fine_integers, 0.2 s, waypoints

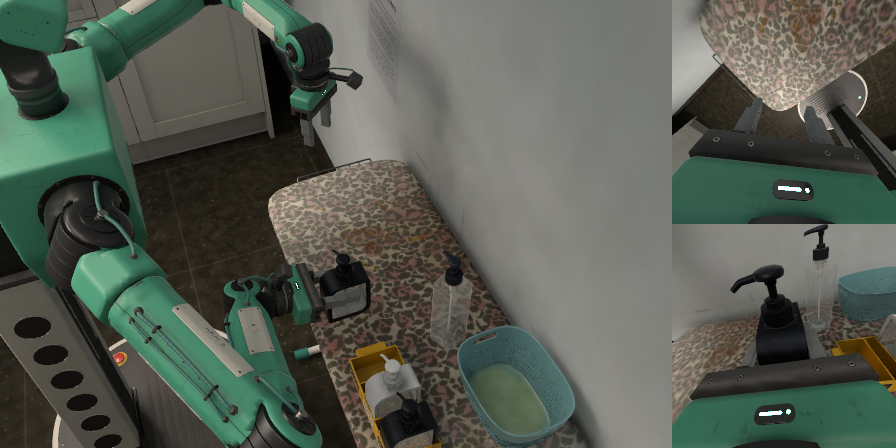R 474 -245 867, 98 -1 -20, -1 -100 -1, 50. L 534 88 983, 0 1 -100, -75 -66 0, 62. Base. Camera 235 -1018 1882, 19 67 -72, 94 -34 -6
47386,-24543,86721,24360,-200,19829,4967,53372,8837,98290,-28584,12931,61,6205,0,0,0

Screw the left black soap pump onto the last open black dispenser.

46935,-25393,86811,24242,-412,19811,3957,53416,8847,98292,-28578,12954,70,6205,8,-5,-2
